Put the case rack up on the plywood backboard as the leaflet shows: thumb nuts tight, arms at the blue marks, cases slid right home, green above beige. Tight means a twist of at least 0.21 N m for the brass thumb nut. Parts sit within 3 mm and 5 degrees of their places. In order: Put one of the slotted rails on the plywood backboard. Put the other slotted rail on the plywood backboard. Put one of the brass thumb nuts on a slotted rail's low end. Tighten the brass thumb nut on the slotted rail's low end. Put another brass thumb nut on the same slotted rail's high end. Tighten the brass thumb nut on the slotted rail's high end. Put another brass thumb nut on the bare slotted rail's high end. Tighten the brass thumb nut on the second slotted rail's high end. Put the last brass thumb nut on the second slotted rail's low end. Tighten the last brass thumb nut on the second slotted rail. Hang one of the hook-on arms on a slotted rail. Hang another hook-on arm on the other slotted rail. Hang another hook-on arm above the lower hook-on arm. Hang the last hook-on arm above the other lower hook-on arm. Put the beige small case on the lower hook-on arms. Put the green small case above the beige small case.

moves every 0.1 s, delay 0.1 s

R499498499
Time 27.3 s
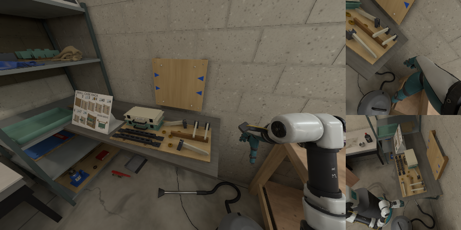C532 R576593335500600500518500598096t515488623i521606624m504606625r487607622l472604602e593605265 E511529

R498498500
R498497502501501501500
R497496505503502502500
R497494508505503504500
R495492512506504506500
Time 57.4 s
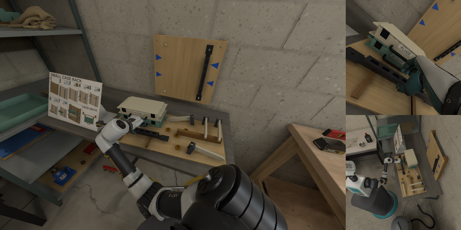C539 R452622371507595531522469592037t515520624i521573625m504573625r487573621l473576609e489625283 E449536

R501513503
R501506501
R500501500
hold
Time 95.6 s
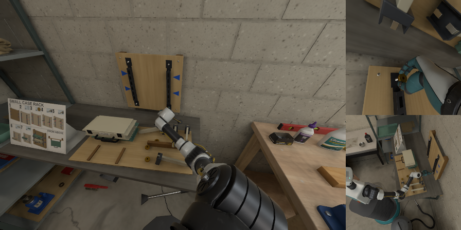C537 R491626439517500599450586508020t513528624i523562626m505566626r490543556l478542551e529614322 E449536

R504499504
R502498504
R502498504
R502498506
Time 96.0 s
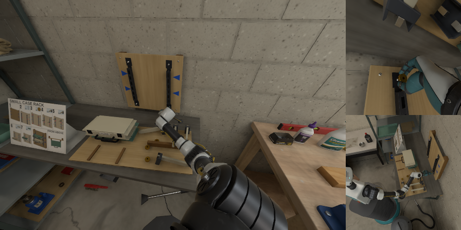C537 R491626441517500599450586508020t513528624i523561625m505565625r490543556l478542551e529613323 E449536

R500499499
R501498499
hold
hold
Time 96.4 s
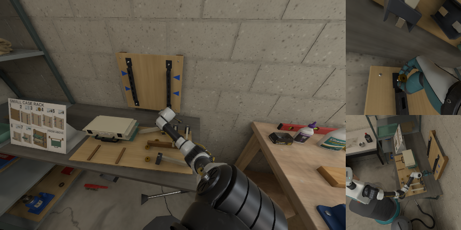C537 R492626441517500599450586508020t514528624i523561625m505565625r490543556l478542551e529613323 E449536

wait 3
R502497499
R503497499
R503496500
R502495500
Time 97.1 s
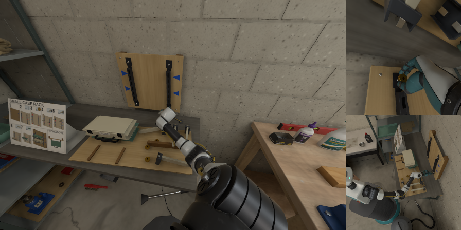C537 R492626441517500599450586508020t514528624i523561625m504565625r490543556l478542551e529613323 E449536

R501495500
R500495500
R499496500
R498496500
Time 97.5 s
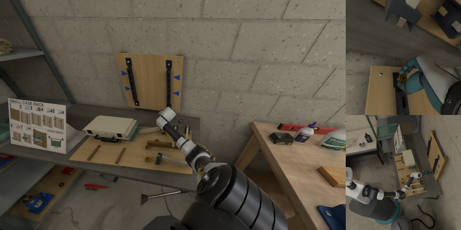C537 R492626441517501599450586508020t514528624i523561625m504565625r490543556l478542551e530613323 E449536

R498497500
R498498501
R499500500
R500500500
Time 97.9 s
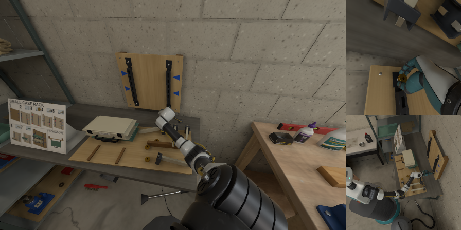C537 R491626441517500599450586508020t514528624i523561625m505565625r490543556l478542551e528613323 E449536

R501501500
R502500500
R503500499
R503498499
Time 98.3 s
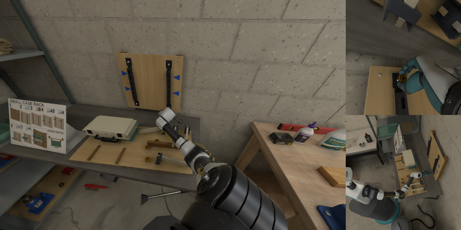C537 R492626441517500599450586508020t514528624i523561625m504565625r490543556l478542551e529613323 E449536

R503497500
R502495499
R500495498
R499495499
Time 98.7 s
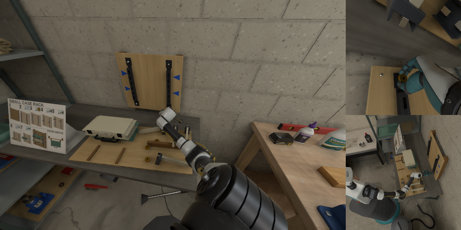C537 R492626441517500599450586508020t514528624i523561625m504565625r490543556l478542551e530613323 E449536

R499496500
hold
R499497500
Rt506538482i497480492m501479489
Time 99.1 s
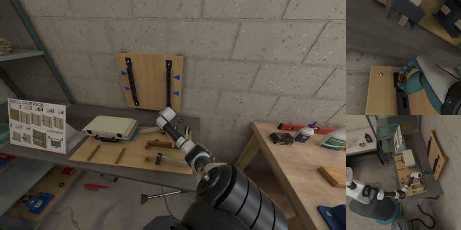C537 R492626441517501599450587508020t514528624i523561625m505565625r490543556l478542551e529612323 E449536

hold
hold
hold
hold
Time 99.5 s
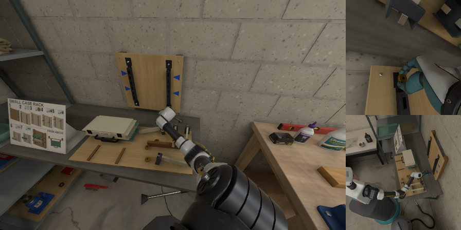C537 R492626442517500599450586508020t514528624i523561625m508565625r490543556l478542551e529612323 E449536

R501497501
R501497503
R501497505
R501497505
R501497505
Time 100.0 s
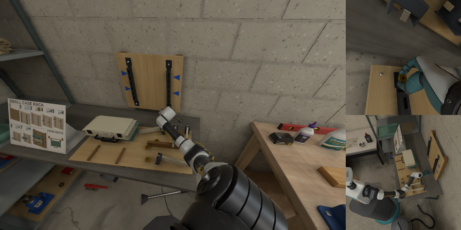C537 R492626443517500599450586508020t514528624i523561625m508565625r490543556l478542551e528612324 E449536

R501496504t507539481i498481492m497480490
R500498499500500500500
R500498499
R500498499
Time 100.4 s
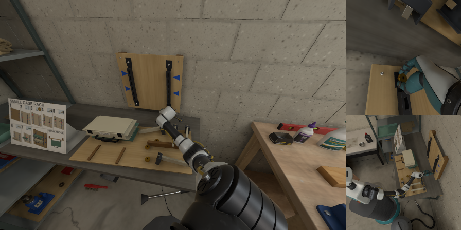C537 R492626444517501599450587508020t515528624i524561625m507566625r490543556l478542551e527611325 E449536

hold
hold
hold
R501497500t506535486i496483494m498481492
R501497501501500500500t502517495i498492498m499491497
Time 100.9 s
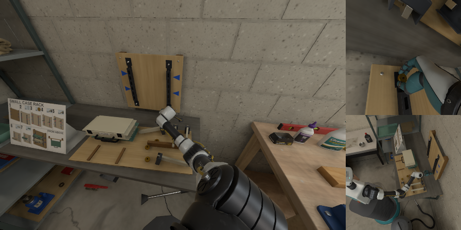C537 R492626444517501599451587508020t515528624i525561625m507565625r490543556l478542551e527611324 E449536

Rt500499500i500501500m501500500
Rt499497500i501502500m501503500
Rt499496500i500504500m501504500
R501498499t499489500i500513499m500511500r500499502l500499501
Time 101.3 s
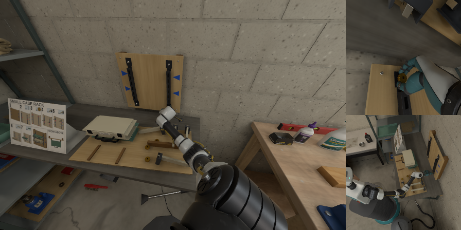C537 R492626444516500599450586508025t515526624i525564626m507568625r490543556l478542551e527611324 E449536

R499498489t500491500i500514499m500512500r500498506l501498505
R496497479500501498500t500495500i499509499m499507500r500498504l500499504
R495492477502502493500i499502500m499499500r500497504l500499503
R495485481504503488500t500501500r500498504l501498503
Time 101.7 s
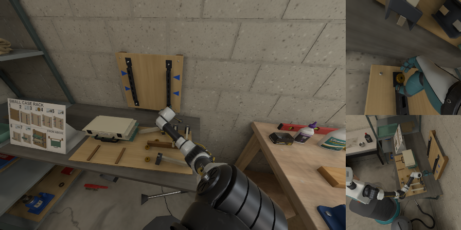C537 R492625440517500598452587509046t515517624i524577625m506579625r490541560l478540555e529613323 E449536

R497482487505503485500
R498481493505503485500i500499500l501499503
R499485498504503487500r500500502
R500488501503503490500
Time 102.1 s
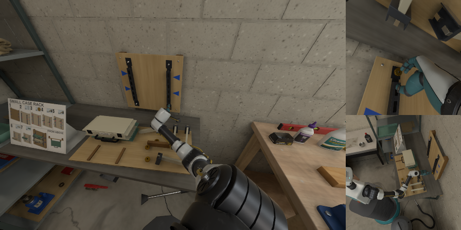C537 R491619436520490597471594516043t515518624i524576625m506576625r490539564l479538558e526615320 E449536

R501492501502501494500r500501501l500501501
Rr500501501
hold
hold
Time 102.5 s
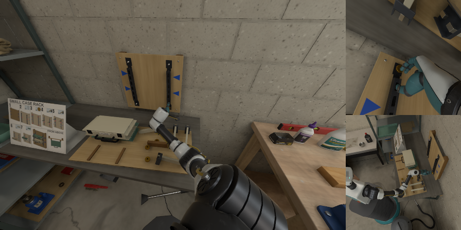C537 R491617437520486597478596518042t515518624i524575625m506575625r490540566l479539559e523615321 E449536

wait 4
R500498498
hold
hold
Rt505502501i500504501m500501501
Rt528515499i501521499m500513503r500499505l500500501
R500498499t548537486i502542492m500539501r498509535l500499513
Rt548556469i502558475m499559489r494551554l493521540
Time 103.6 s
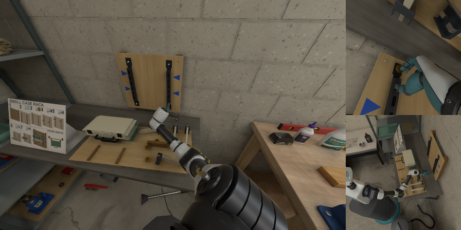C537 R491617436520486597478596519044t523521625i524582626m506579626r490540567l479539560e523615321 E449536

Rt522565456i501545474m498560476r493595531l481564537
Rt495552462i500523483r495589501l480580512
R500498498t485531476i500507493r498556478l485559489
Rt489512491i501501499m500503497r500516489
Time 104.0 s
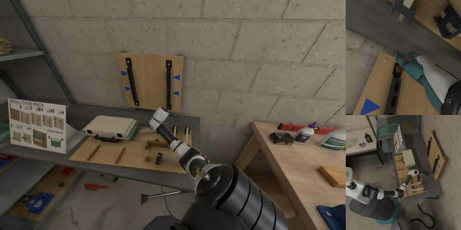C537 R491617437520486597478596518038t570590583i526640601m504647608r483624614l462595603e523615321 E449536

Rt497498504i501493507m500479514r500497502l498503497
Rt494489513i502481516m500423518r503447520l502482510
Rt486482518i502476518m501394481r506405495l513438509
Rt477481514i502482512m501417445r506410454l520422476
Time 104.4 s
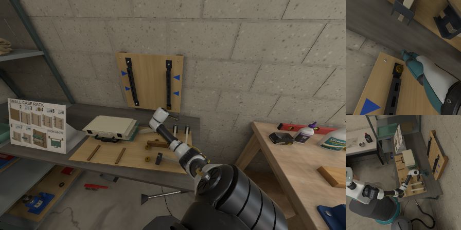C537 R491617436520486597478596519015t557598581i527634607m504622622r484626613l458614593e523615321 E449536

Ri501489506r504450441l515442457
Rt489496500i500492504l508481458
Rt496497500m500500493l503499484
Rt499498502m500501495r500501495l501501495
